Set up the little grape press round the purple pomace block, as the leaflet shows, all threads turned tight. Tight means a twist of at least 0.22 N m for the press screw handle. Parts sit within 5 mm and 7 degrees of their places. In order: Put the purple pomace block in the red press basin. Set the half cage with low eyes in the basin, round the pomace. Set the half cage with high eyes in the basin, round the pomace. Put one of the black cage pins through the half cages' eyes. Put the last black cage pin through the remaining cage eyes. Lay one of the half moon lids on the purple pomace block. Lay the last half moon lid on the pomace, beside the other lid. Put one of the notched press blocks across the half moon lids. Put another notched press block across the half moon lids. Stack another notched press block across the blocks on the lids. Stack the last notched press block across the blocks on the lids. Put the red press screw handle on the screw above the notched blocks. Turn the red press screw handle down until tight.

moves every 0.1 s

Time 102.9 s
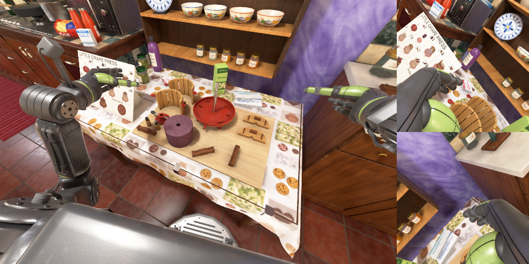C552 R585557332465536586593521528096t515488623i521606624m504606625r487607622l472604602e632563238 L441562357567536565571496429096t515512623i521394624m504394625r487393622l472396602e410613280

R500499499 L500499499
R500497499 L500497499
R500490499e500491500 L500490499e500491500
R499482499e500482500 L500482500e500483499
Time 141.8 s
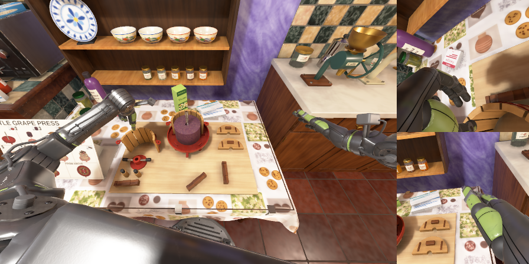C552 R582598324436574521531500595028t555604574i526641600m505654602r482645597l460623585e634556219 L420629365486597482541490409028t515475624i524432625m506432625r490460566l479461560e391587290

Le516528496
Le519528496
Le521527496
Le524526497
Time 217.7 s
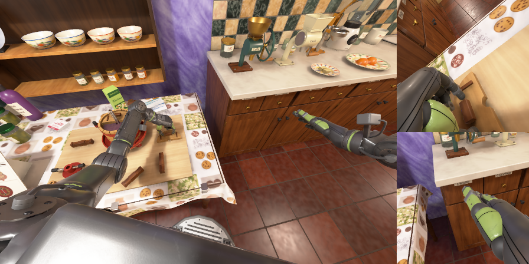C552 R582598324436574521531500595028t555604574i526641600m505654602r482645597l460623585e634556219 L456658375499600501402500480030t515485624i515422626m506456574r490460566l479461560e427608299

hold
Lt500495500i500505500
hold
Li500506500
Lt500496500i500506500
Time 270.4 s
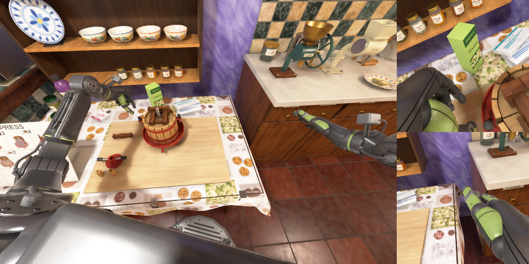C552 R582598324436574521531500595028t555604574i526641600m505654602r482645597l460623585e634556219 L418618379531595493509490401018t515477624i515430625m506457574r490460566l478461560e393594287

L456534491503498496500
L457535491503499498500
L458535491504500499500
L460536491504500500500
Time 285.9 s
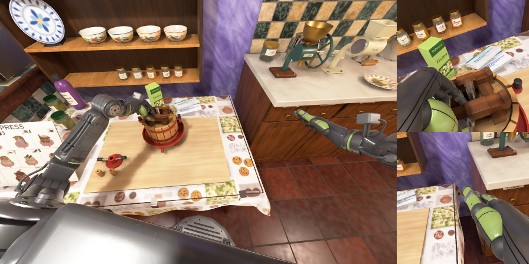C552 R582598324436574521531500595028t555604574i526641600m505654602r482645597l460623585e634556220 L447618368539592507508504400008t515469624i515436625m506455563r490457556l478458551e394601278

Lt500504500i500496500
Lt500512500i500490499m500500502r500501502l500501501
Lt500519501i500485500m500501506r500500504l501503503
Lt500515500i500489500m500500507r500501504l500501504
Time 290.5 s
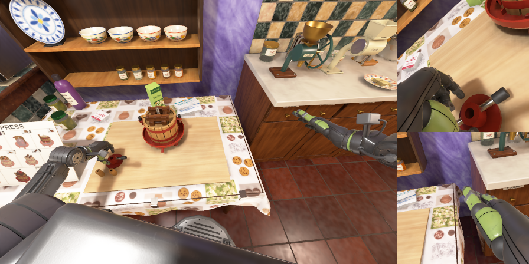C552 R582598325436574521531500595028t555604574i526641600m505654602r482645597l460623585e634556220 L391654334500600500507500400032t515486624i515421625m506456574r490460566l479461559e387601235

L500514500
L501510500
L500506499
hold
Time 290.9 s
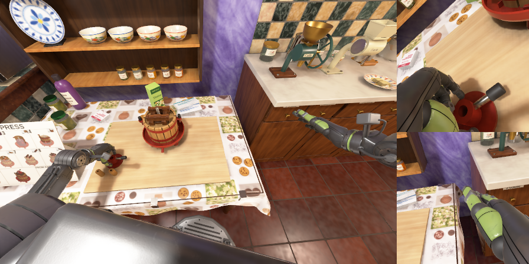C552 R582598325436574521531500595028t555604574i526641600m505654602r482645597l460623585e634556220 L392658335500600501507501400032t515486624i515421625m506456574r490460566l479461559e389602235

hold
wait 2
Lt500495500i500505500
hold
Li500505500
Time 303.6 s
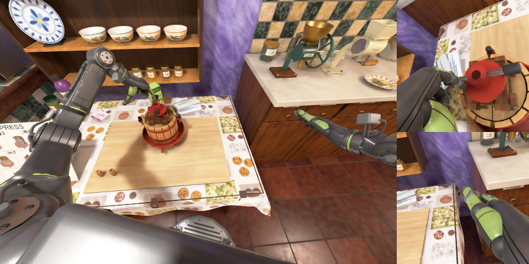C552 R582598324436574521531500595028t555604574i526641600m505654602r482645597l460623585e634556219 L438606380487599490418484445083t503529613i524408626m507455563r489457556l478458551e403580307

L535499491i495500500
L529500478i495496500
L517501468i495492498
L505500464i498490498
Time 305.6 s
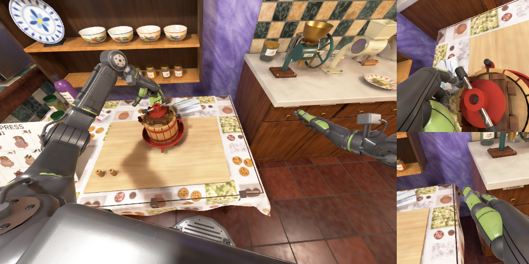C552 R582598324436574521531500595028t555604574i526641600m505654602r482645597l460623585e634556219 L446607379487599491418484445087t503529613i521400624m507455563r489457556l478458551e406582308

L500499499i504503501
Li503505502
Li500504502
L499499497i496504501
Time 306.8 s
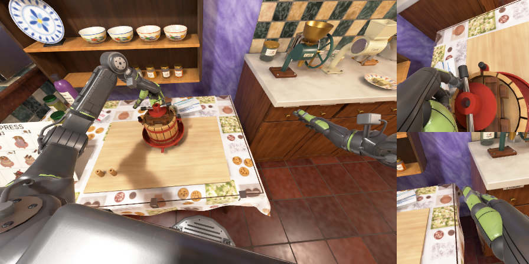C552 R582598324436574521531500595028t555604574i526641600m505654602r482645597l460623585e634556219 L448607375487599491418484445085t503529613i521404626m507455563r489457556l478458551e404584306

L502499494
L502499493
L502499493i500501500
L502499493i499502501
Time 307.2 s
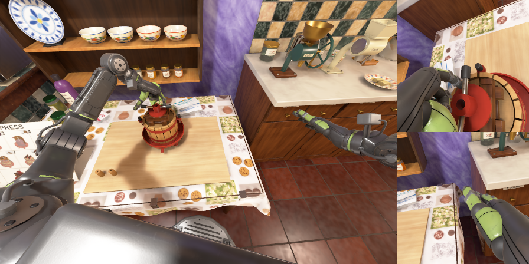C552 R582598324436574521531500595028t555604574i526641600m505654602r482645597l460623585e634556219 L449607373487599491418484444085t503529613i521403625m507455563r489457556l478458551e403584305

L502499493i499504502
L501499492
L501499491i502506502
L501500491i505508501
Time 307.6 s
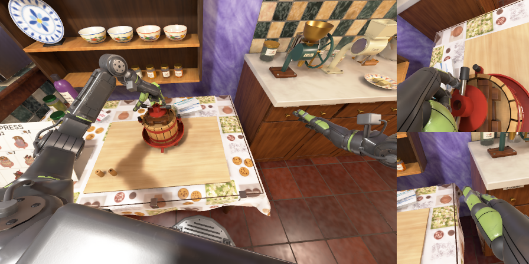C552 R582598324436574521531500595028t555604574i526641600m505654602r482645597l460623585e634556218 L449607371487599492419485444086t503529613i518401625m507455563r489457556l478458551e402585303

L501500490
L500499499500501500500i504506501
Li504507502
hold
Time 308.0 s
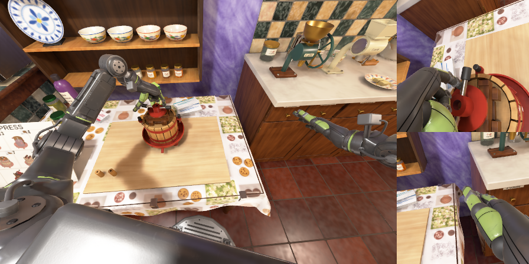C552 R582598324436574521531500595028t555604574i526641600m505654602r482645597l460623585e634555218 L449607371487599492419485443086t503529613i520402625m507455563r489457556l478458551e402585303

L501499497
L501499498499501500500
hold
L501500496499502500500
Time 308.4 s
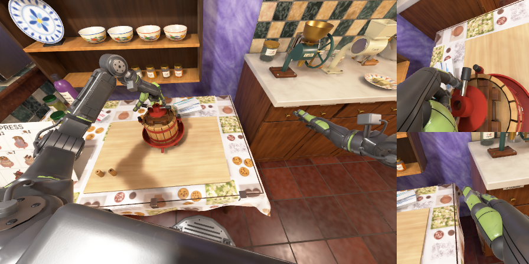C552 R582598324436574521531500595028t555604574i526641600m505654602r482645597l460623585e634556218 L449607371487599491419485443085t503529613i519403626m507455563r489457556l478458551e402585303

L501500493
L502500492
Li503505501
L501500494i504505501
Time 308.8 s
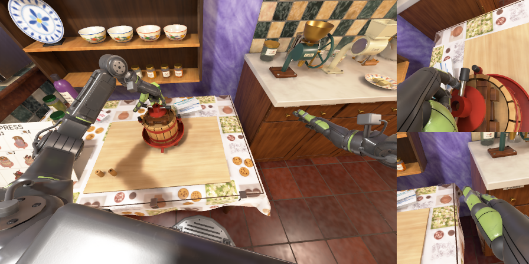C552 R582598324436574521531500595028t555604574i526641600m505654602r482645597l460623585e634556218 L450607370487599491419485443086t503529613i517401625m507455563r489457556l478458551e402585302

hold
hold
L500498503
L499494510
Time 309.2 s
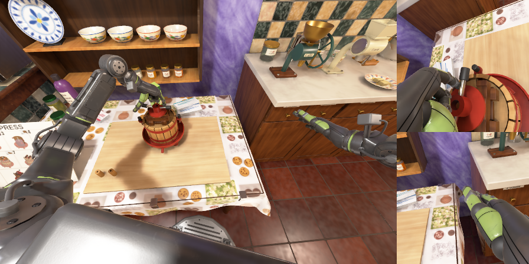C552 R582598324436574521531500595028t555604574i526641600m505654602r482645597l460623585e634555218 L449607371487599491419485444086t503529613i518401625m507455563r489457556l478458551e402585303

L500481509i502503501
L498469504500500500500
L489467504501495498500i499499500
L479473505502489496500
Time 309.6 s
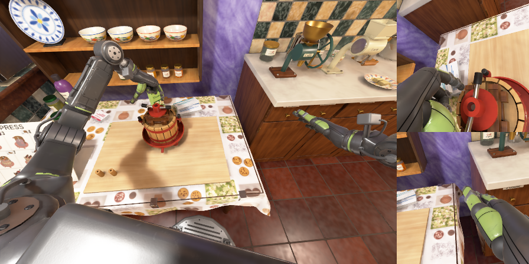C552 R582598324436574521531500595028t555604574i526641600m505654602r482645597l460623585e634556219 L448597374489599491420485442085t503529613i520404626m507455563r489457556l478458551e404580308

L472484506503485494500
L469493507503483493500
L469497507503483493500
L469498507503482494500
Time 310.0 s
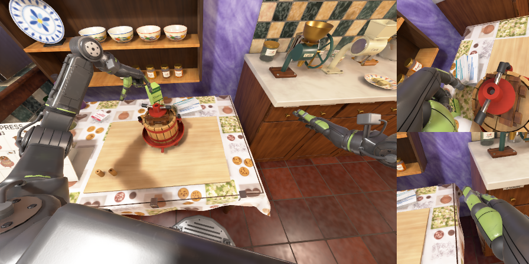C552 R582598324436574521531500595028t555604574i526641600m505654602r482645597l460623585e634556219 L436592378500600494435495424085t503529613i520404626m507455563r489457556l478458551e397579302

L469497507503482494500
L469497507503483494500
L470497507503483494500
L470497507503482494500
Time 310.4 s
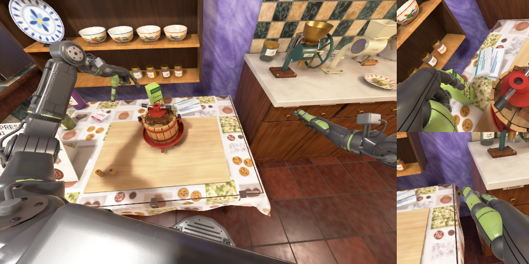C552 R582598324436574521531500595028t555604574i526641600m505654602r482645597l460623585e634556219 L423592381510599499457504410085t503529613i520404626m507455563r489457556l478458551e392580296

L472497506503484494500
L474497505503485495500
L479498504502488496500
L484498503501491497500
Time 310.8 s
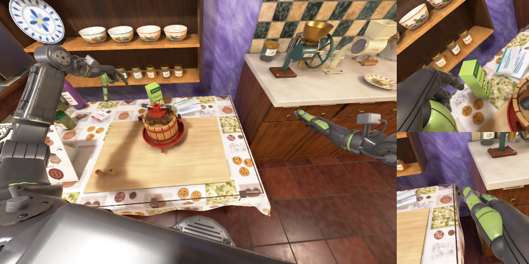C552 R582598324436574521531500595028t555604574i526641600m505654602r482645597l460623585e634556219 L412591385518598506479510403085t503529613i520404626m507455563r489457556l478458551e388580292

L491498501501494498500
hold
hold
hold
hold
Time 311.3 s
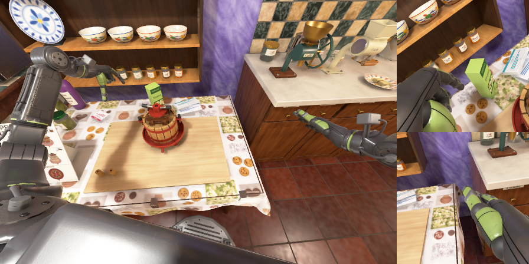C552 R582598324436574521531500595028t555604574i526641600m505654602r482645597l460623585e634556219 L410591385519598508484511402085t503529613i520404626m507455563r489457556l478458551e388580291

hold
L501499499
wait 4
Lt503496503i500497500m500504510r500501502l501501501
Lt507490507i501493500m498494540r500507523l503506512
Lt510486509i501495500m497460559r498485556l503501538
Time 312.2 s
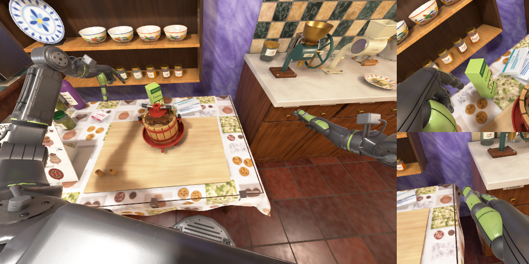C552 R582598324436574521531500595028t555604574i526641600m505654602r482645597l460623585e634556219 L410591385519598508484511402080t506525616i520400626m507460578r490461561l479461554e388580291

Lt509487507i501494499m497443549r495444562l497471554
Lm499450522r497436540l487436539
Lm501476503r500456510l491439513
Lm501486499r502483498l499463494
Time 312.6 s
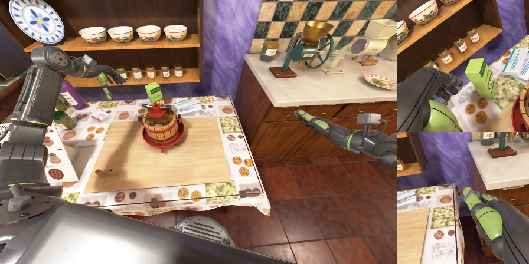C552 R582598324436574521531500595028t555604574i526641600m505654602r482645597l460623585e634556219 L410591385519598508484511402096t515513623i521396625m504402626r487403623l470408608e388580291

Lr501490498l502490495
Lm500495499r500493499l501494497
hold
hold
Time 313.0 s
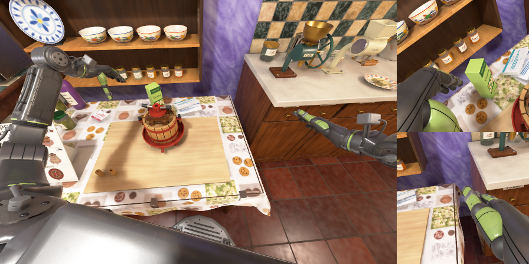C552 R582598324436574521531500595028t555604574i526641600m505654602r482645597l460623585e634556219 L410591385519598508484511402096t515512623i521396625m504394625r488393621l472396603e388580291

hold
hold
hold
hold
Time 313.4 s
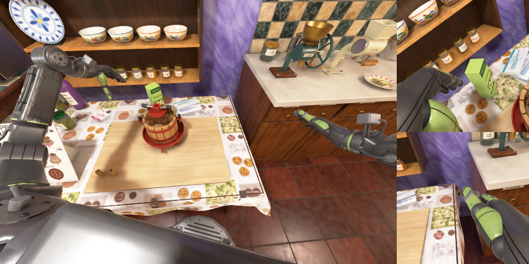C552 R582598324436574521531500595028t555604574i526641600m505654602r482645597l460623585e634556219 L410591385519598508484511402096t515512623i521396625m504394625r488393621l472397603e388580291

hold
hold
hold
hold
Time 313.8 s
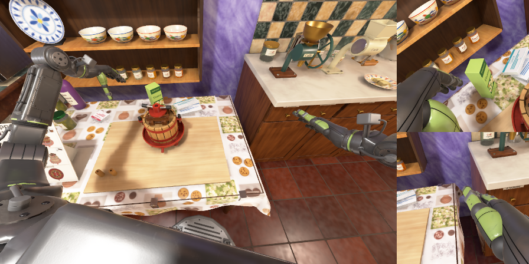C552 R582598324436574521531500595028t555604574i526641600m505654602r482645597l460623585e634556219 L410591385519598508484511402096t515512623i521396625m504394625r488393621l472397603e388580291

done
